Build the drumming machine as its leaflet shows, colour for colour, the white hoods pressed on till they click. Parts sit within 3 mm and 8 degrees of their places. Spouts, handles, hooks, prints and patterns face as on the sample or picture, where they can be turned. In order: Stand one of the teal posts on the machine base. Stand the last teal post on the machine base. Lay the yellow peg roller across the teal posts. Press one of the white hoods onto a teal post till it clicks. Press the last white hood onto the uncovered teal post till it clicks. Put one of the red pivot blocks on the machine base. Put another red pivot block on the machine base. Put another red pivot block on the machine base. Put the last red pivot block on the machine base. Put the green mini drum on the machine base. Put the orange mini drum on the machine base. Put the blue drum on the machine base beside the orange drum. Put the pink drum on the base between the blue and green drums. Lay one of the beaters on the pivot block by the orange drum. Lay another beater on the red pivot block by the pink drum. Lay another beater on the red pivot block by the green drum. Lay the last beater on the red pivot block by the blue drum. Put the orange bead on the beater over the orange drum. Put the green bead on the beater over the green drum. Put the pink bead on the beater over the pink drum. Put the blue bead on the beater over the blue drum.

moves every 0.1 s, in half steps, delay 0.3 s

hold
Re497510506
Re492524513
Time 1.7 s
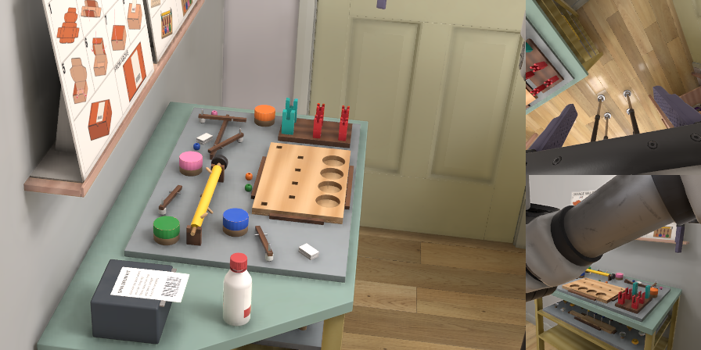C530 R582670757500600500546500589110e670633767

hold
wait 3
B502503502
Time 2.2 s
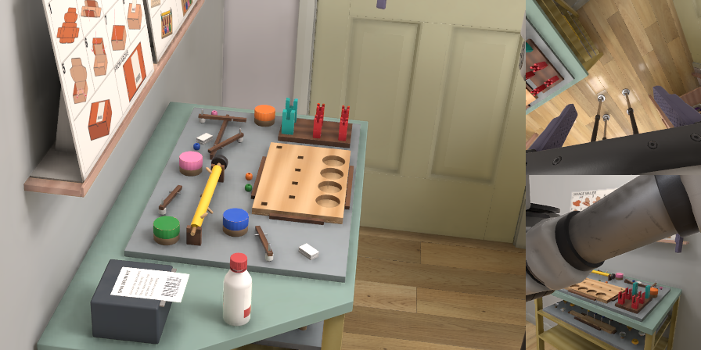C530 R582670757500600500546500589110e669636769

B506511508
B512520514
B517529520
B521535525
B523540528
B524541529
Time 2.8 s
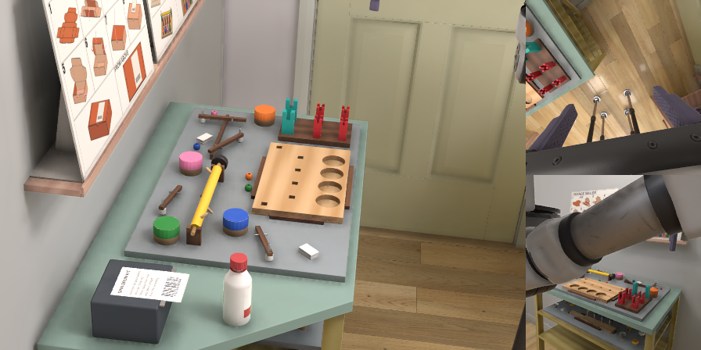C530 R575670750500600500544500590110e664636765

B523539527
B521535525
B517529520
B513521515
B507512508
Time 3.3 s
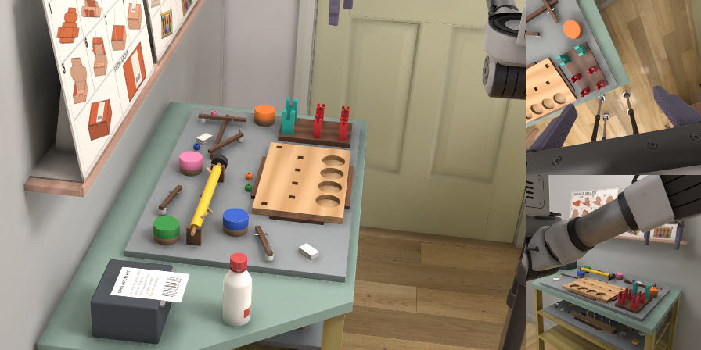C530 R548670724500600500535500594110e635636748

hold
hold
hold
hold
hold
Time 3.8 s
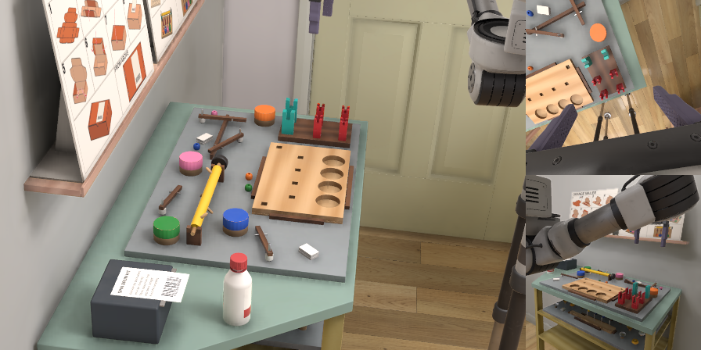C530 R538670713500600500531500595110e622636738

hold
hold
R496510501500514500460
R489522501500530500460
R485530499500538500460
R485530499500538500500
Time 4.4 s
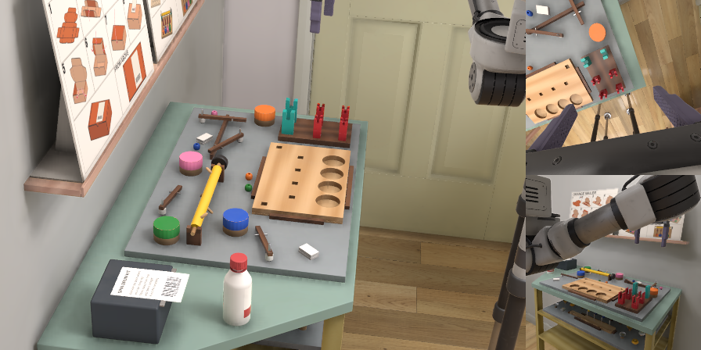C530 R539670713500600500531500595110e623636739

R485532501500538500460
R485532501500538500460
R485532501500538500467e488510504
R485532501500538500500e484524510
R483534501500540500500e484524510
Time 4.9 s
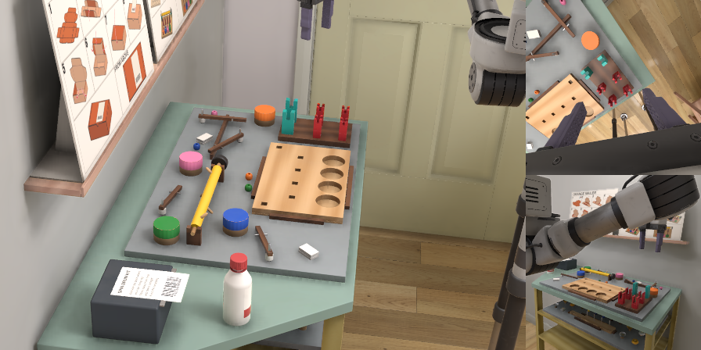C530 R536677713500600500558500582074e621636738

R485534501500540500500
R485532499500538500500
R485532499500536500500
R485532499502538501500
R485532501502538501500e488516504
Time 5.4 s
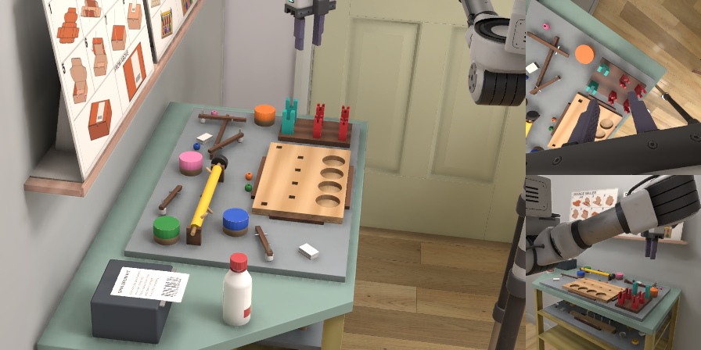C530 R532685714501600500582499558041e618639740

R485532501500538500500e484532510
R485534501498538499500e484530510
R487534502500538500500e488514504
R487532500502538501500
R489534501502538501500
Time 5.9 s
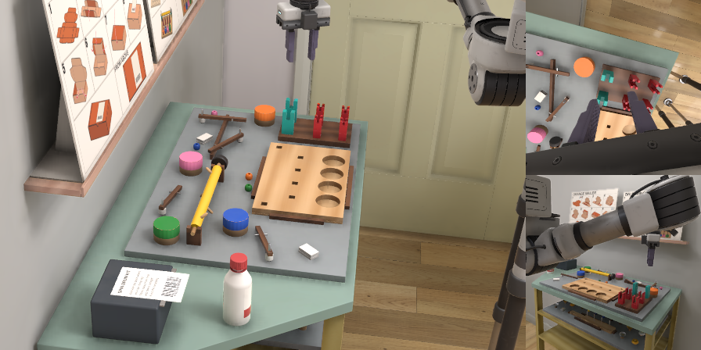C530 R528693714501600500596499528041e615642740

R489532501500536500500
R492532499499530502500
R496526499499522502500
R500516500
R500506500500504500500
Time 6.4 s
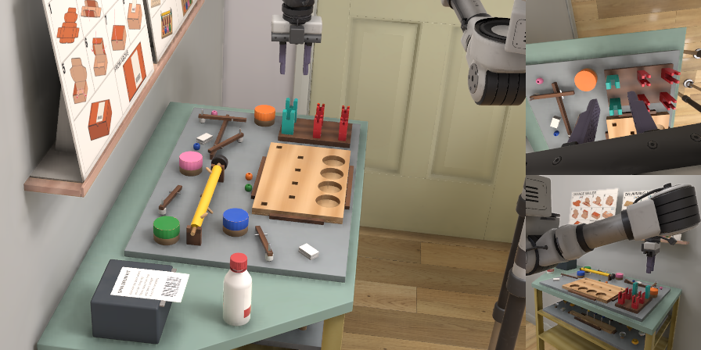C530 R525702714501600500600499496041e612644741

hold
hold
hold
R501524503
R503548503
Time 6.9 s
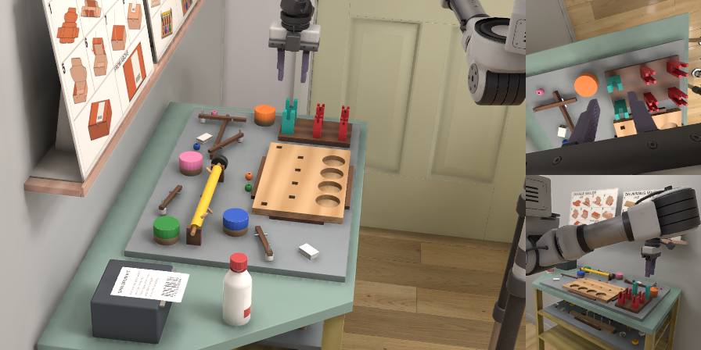C530 R525706714500600500599500485041e611645741

R505564504
R503562503
R504564501500502500500
R502564501
R500546500
R500522500
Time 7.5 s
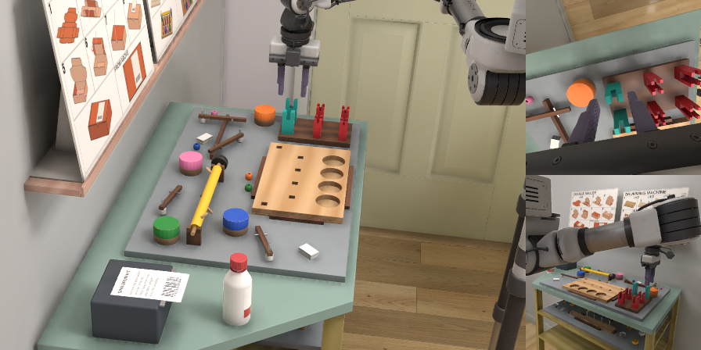C530 R526716714501600500599499485041e611650743

hold
hold
R500500500500500500460
hold
hold
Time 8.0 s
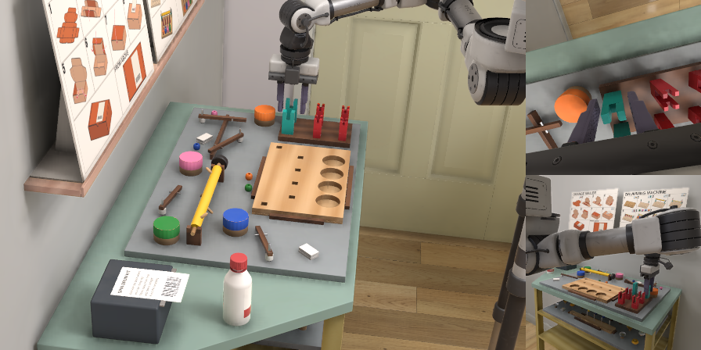C530 R526726714501600500599499485041e611655743

hold
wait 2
R500498500
R500486500
R500468500
R499440497
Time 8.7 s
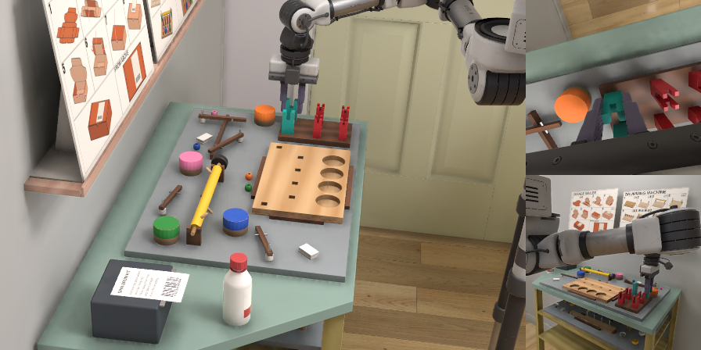C530 R526726714501600500599499485027e611655743

R497418491
R490412465
R484426440
R478458415500498500500
R474488401
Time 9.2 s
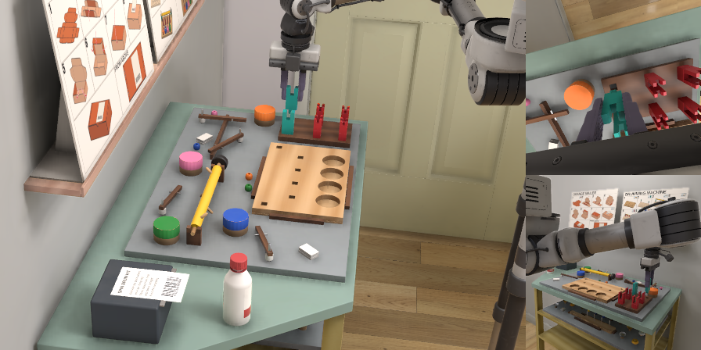C530 R526715714500600500599500485027e611650742

R471514396
R472532400
R477554417
R483566436
R491562463
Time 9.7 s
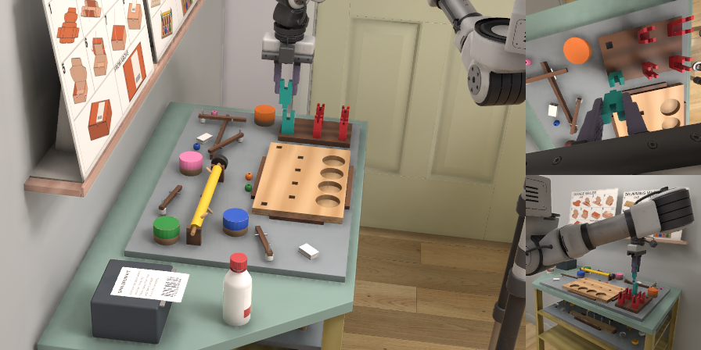C530 R520706693500600500599500485027e599643737

R495544484
R499524497500498500500
hold
hold
hold
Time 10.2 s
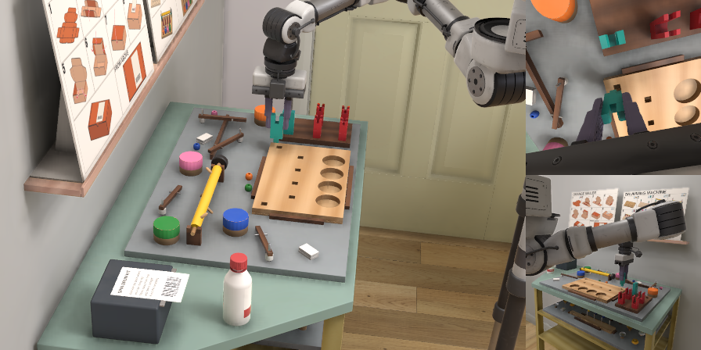C530 R517720679500600500599500485027e588648734

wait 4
R499504502
R497508501500502500500
R497516501
R498520499
R500522500
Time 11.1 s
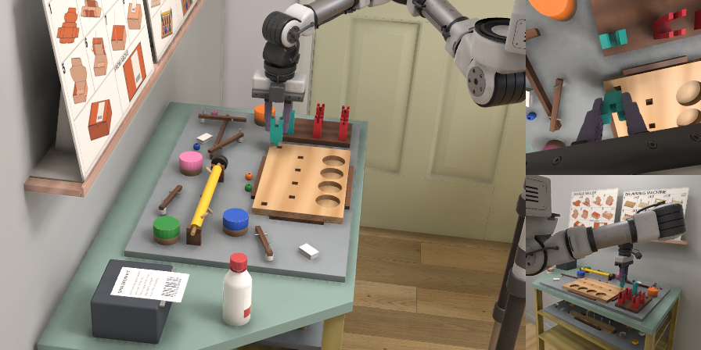C530 R517721679501600500599499486027e588649734

R500530500
R500540500
R500548500
R500548500
hold
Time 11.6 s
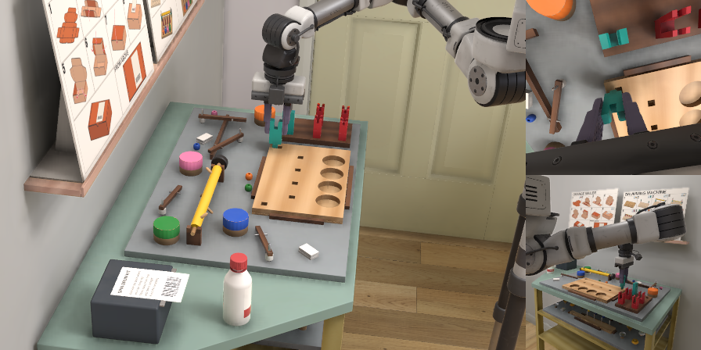C530 R516722679500600500599500485027e587650734

hold
R499510502
R501494503
R509488503
R516488501
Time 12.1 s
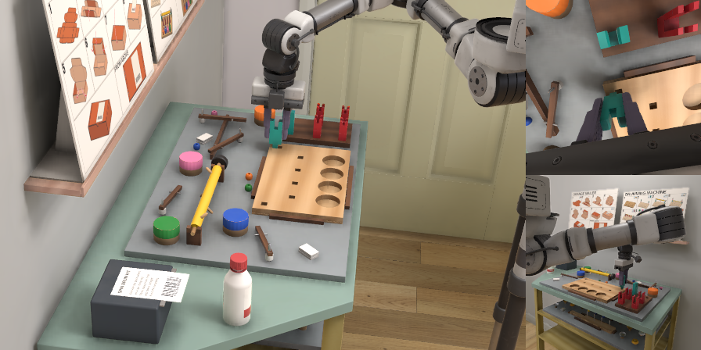C530 R516725679500600500599500485027e587651734

R515494501
hold
hold
hold
hold
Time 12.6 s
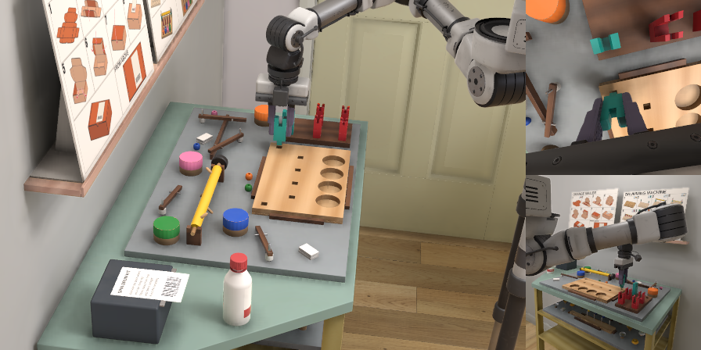C530 R519723680500600500599500485027e589650735

R501504498
R501510498499500502500
R501516498
R500520500
R500522500
R500526500
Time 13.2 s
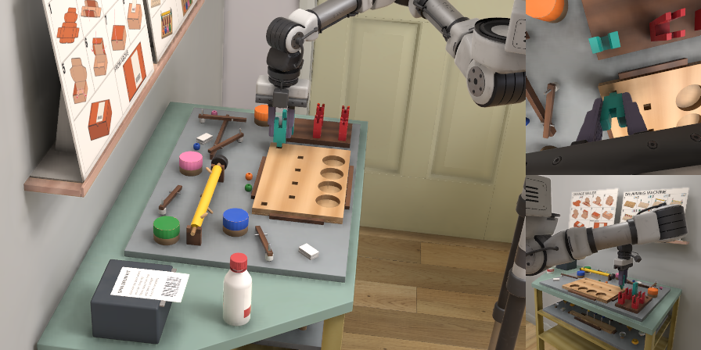C530 R519724679500600500599500485027e589650735

R500534500
R500540500
R500540500
hold
hold
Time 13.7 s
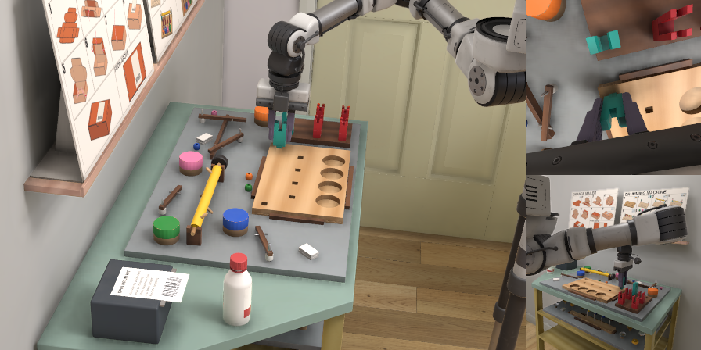C530 R519726679499600500599501485027e589651736

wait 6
R500534500
R500536500
R500538500
R500538500
R500538500
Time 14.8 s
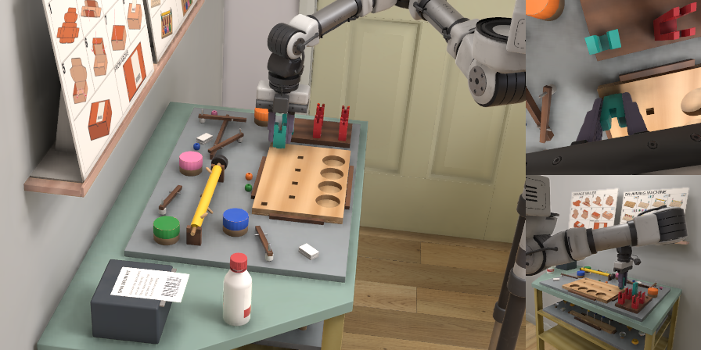C530 R519727679499600500599501485027e588652736

hold
hold
R500518500
R502504501501500498515
R500500500
hold
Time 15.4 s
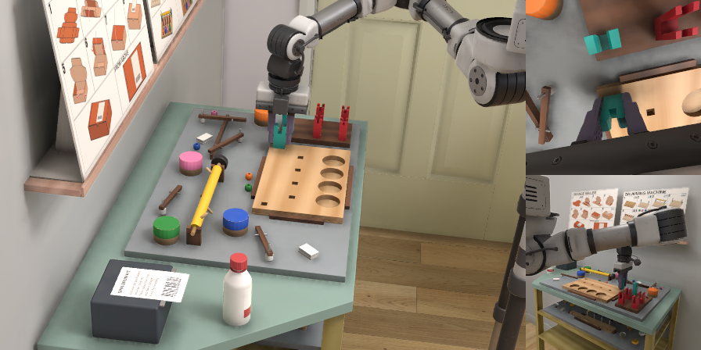C530 R519728679499600500599501485026e588652736

R500500500
hold
hold
R500496500
R500480500
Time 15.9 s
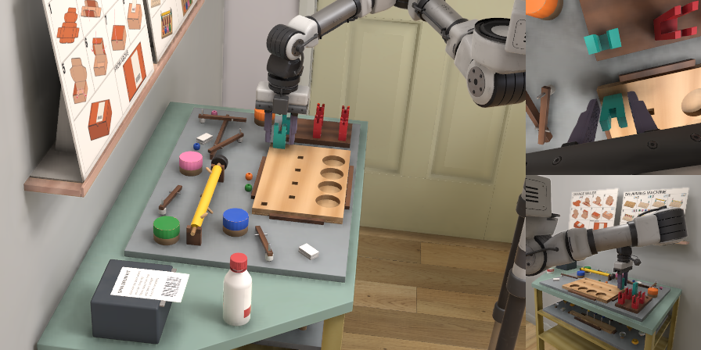C530 R519728679500600500599500485041e588652736

R500458500
R501434503
R503420509500498500500
R512432535500496500500
R520456566500494500500
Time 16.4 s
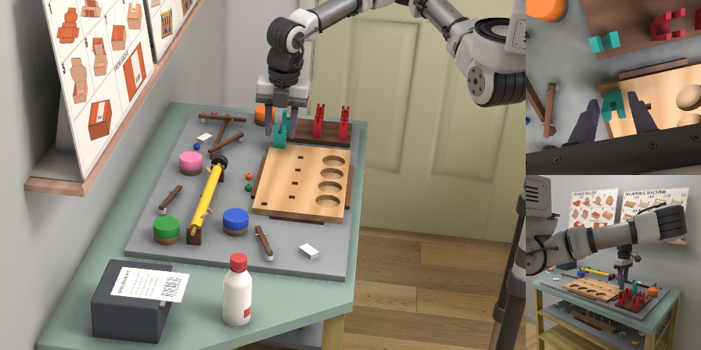C530 R519722679500600500599500485041e589650735

R526486587500492500500
R524506588500492500500
R516522560501494498500
R509528530501496498500
R502522507
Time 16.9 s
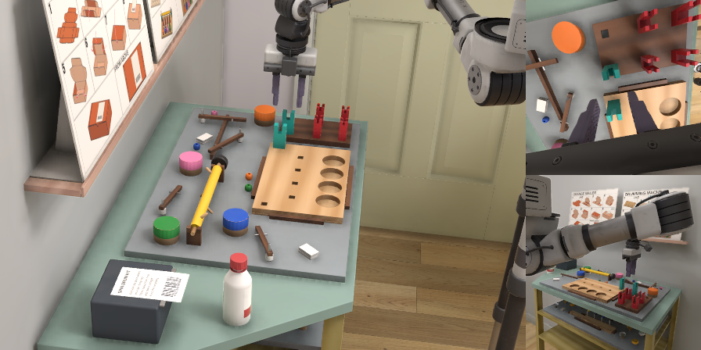C530 R523711693499600500599501490041e600645738

R501510503
hold
hold
hold
R497528497500508500500
R495554496499514502500
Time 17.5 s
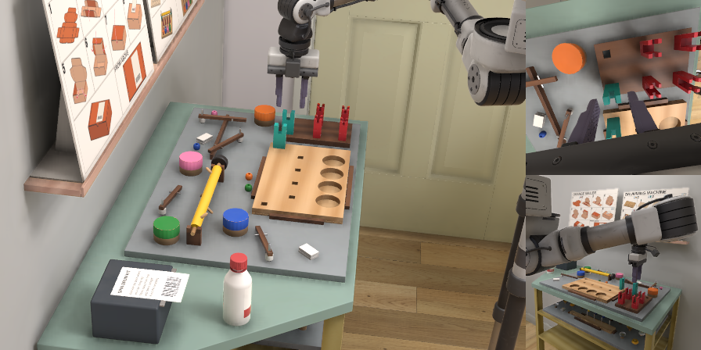C530 R524715699500600500600500492041e605648740

R495566496
R498554499500504500500
R500534500
R500516500
R500504500
